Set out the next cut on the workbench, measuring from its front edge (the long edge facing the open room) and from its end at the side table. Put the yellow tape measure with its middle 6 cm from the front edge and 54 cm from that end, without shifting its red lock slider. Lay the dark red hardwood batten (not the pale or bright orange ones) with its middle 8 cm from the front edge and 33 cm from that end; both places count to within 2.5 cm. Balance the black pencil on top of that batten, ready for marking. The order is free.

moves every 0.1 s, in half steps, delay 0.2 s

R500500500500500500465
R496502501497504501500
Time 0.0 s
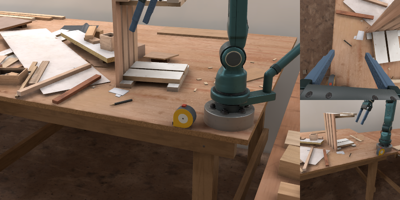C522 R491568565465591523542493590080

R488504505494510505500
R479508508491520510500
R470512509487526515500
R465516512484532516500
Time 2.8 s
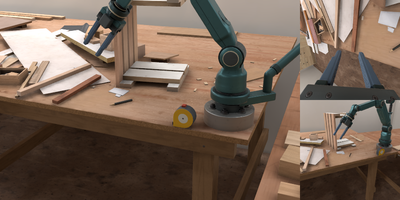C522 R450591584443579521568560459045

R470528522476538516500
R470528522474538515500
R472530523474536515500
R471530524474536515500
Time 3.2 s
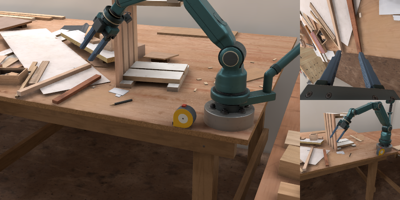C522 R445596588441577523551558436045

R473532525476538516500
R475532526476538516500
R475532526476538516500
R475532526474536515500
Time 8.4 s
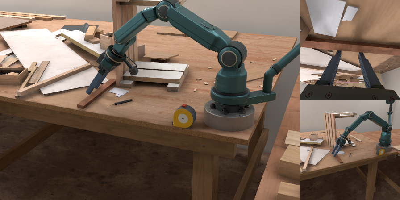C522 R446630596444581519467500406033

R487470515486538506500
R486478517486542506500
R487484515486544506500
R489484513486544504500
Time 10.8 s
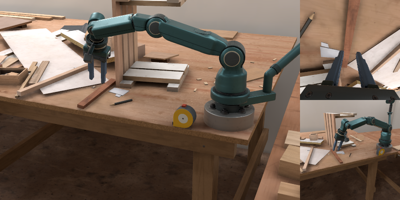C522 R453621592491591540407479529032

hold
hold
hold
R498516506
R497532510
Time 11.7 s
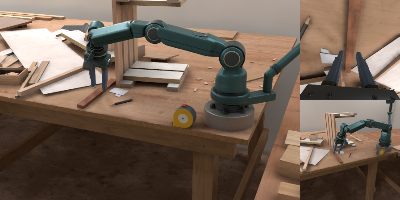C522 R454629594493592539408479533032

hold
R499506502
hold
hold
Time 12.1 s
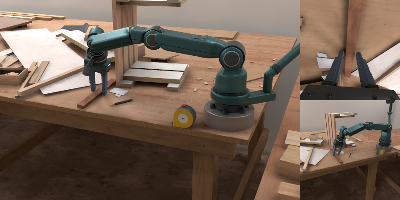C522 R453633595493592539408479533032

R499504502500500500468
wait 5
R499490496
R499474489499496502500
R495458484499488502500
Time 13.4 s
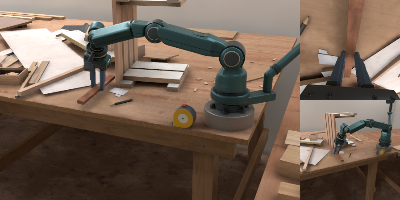C522 R452627593490592538406478527022

R482484496504454508500
R487486494505454506500
R492486491505454506500
R501486490505454504500
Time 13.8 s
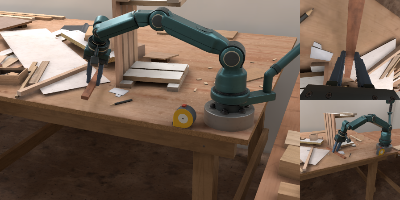C522 R449623592477591536403474503022

R511486487506454502500
R522486482504454499500
R532488479505454497500
R538490474505454497500
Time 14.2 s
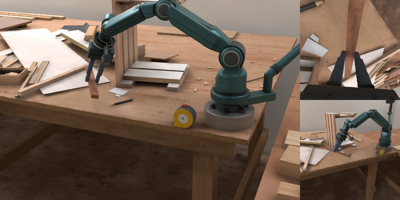C522 R448621590465589530407472476022

R541492471506454495500
R541494469506454495500
R544496468508454496500
R545498464509454497500
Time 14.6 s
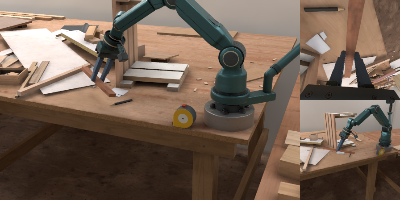C522 R454619586459588523417474451022

R547500463509454497500
R550500461510454495500
R553502458510454495500
R556504457511454493500
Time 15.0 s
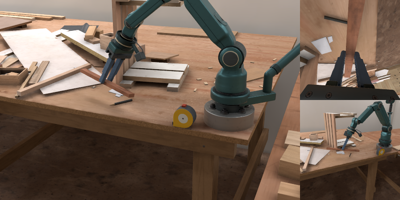C522 R462618580455588515433479429022

R558506455509454492500
R560508456509454492500
R562510457507454492500
R563512459507454490500
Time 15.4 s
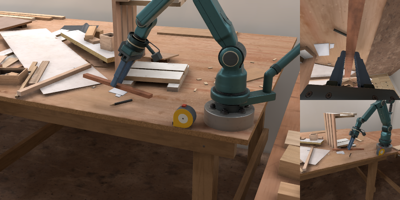C522 R471619573455589509454485412022

R563514459507454490500
R565516460507454490500
R567518460507454490500
R564526464507458490500
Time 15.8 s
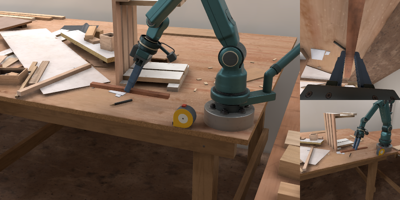C522 R482620566458591501479491403022

R558532468505462491500
R543536478504472493500
R529534488502482494500
R514524496
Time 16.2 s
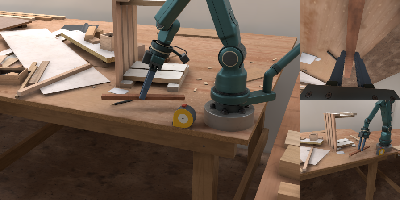C522 R493625559464593495503496400022

hold
R502504501
hold
hold
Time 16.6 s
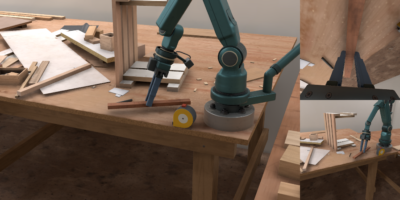C522 R497629558466594493511497401022

hold
R498510499
R498518499
R500522500
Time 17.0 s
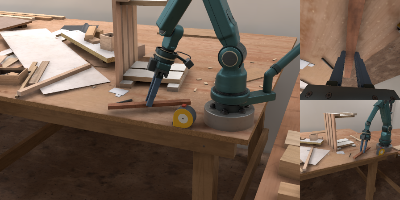C522 R497629558466594493511497401022

R500518500
R500512500
R500508500
hold
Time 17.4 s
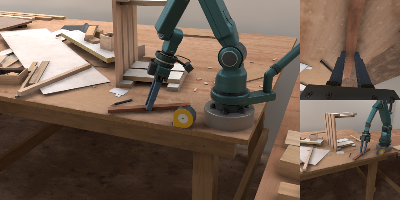C522 R496633558466594493511497401022

hold
hold
R500500500500500500516
hold
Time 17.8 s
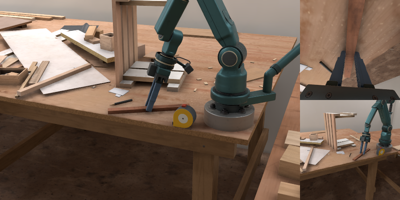C522 R496633558466594493511497401022

hold
hold
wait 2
R504486499500500500522
R507472498498500499500
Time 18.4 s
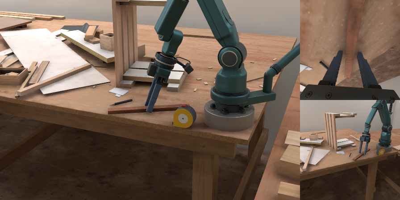C522 R496633558466594493511497401038

R511454493492502498500
R515448486486504491500
R521456479481508481500
R525468474477512474500
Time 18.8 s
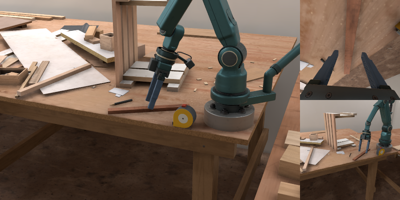C522 R498628557467594491511494401060

R525480472475514467500
R526486470475514465500
R526490470476514463500
R525492472480514462500
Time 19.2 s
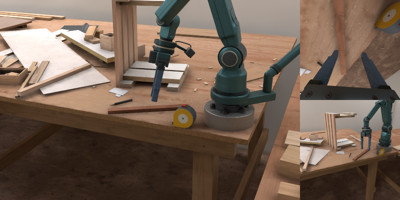C522 R502623553481596480502480402060

R525492474483514461500
R523492474485514460500
R522492476488514458500
R522492476490514457500
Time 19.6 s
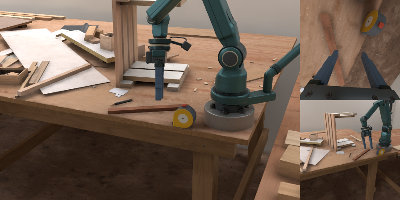C522 R506621548501595470488470405060

R522490476492514458500
R522490476494514458500
R520488477497514457500
R520488477497514457500
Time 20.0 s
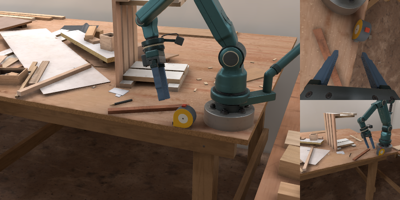C522 R510620544521591464472470409060

R520486477499514458500
R520486477501514458500
R518486476503516457500
R516486476503516457500
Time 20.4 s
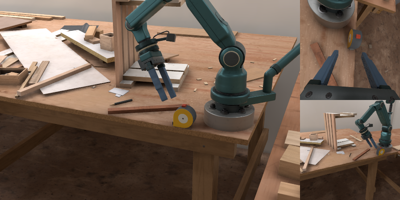C522 R513617540540582460458478412060

R516486476504514459500
R515490478503512463500
R517500478503510471500
R519510481503508478500
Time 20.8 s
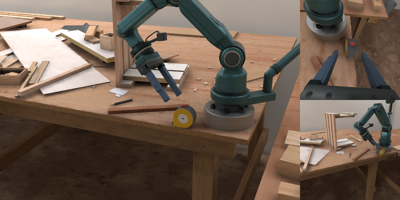C522 R516615536556571458447492416060

R515512486
hold
hold
hold
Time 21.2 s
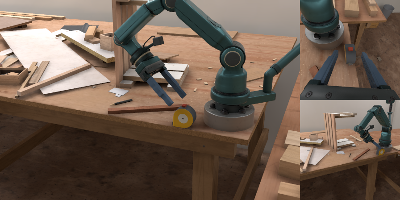C522 R519616533563565456443500418060

hold
R513522492
R524542483
R535558475
R536562473500498500500
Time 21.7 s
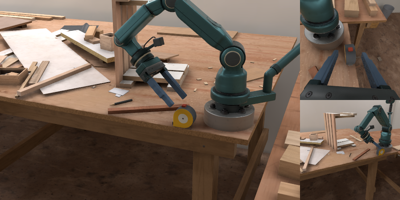C522 R520617532563565456443500418060

R530552478
R522536484
R511518491
R505508497
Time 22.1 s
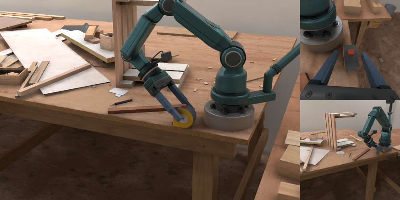C522 R526627528563564457443500418060

hold
hold
hold
R500500500500500500460
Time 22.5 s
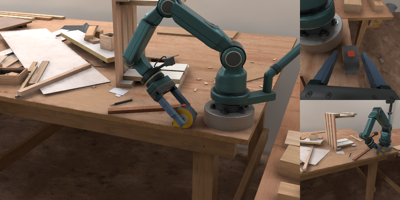C522 R527630527563564457443500418060

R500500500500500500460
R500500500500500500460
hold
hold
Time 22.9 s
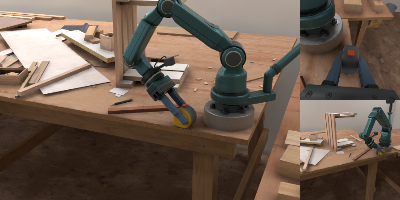C522 R527630527563564457443500418032

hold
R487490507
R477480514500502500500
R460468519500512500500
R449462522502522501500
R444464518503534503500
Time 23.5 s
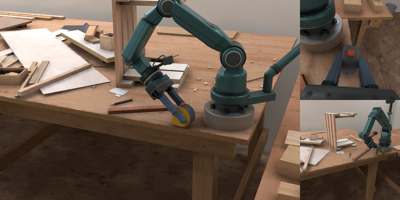C522 R525628528563565457443500418032

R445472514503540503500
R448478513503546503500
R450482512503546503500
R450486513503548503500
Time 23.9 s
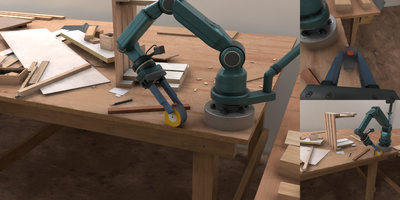C522 R517622531554566448430500428033

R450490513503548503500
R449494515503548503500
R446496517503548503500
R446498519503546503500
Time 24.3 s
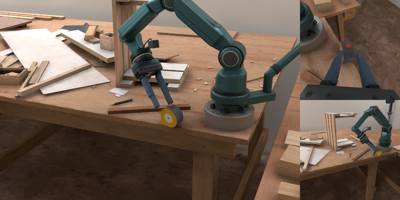C522 R508620533536568436413500451035

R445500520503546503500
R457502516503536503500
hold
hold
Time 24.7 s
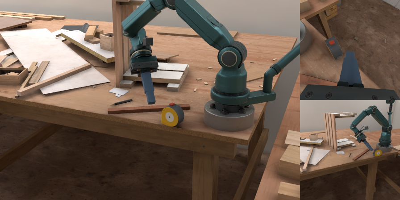C522 R499619536516569430403499477000

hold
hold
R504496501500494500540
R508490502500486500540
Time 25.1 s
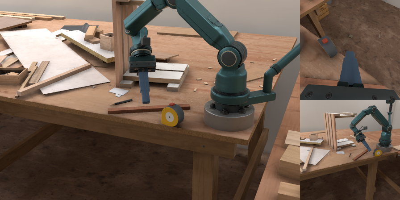C522 R496619537509570429401499486000

R514484502500476500540
R520482502501468498520
R525482502499462497500
R527482502499460497500
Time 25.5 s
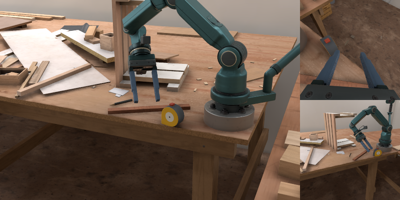C522 R497618538514570430402499479058

R529486501497460497500
R530488499497460497500
R532492498495460496500
R531496495495460496500
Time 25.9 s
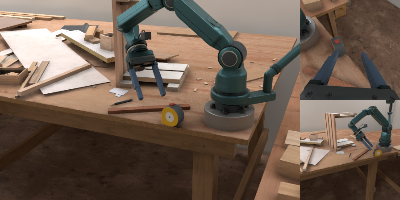C522 R501615538530570435409500457060

R529498494495462496500
R527500494495466494500
R526508491495472494500
R524516489495480496500
